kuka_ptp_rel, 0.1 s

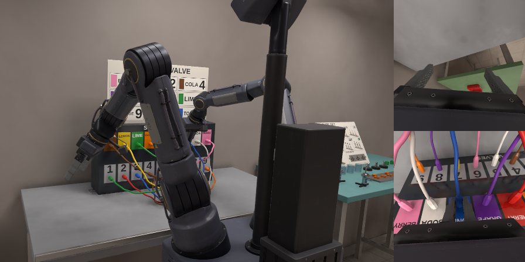R joints -14 32 8 81 -43 49 37, 621 -116 214, 53 0 -85, -1 100 0, 14. L joints -15 1 -24 115 -58 50 79, 408 410 174, 28 44 -85, -84 54 0, 110. Torso joints 501. Base. Camera -673 622 475, 85 -51 -14, -51 -86 5

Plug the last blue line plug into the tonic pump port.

R: PTP_REL {A1 -0.01, A2 -0.02, A3 -0.02, A4 0.06, A5 -0.04, A6 -0.08, A7 0.04}
R: GRIP(29.1)
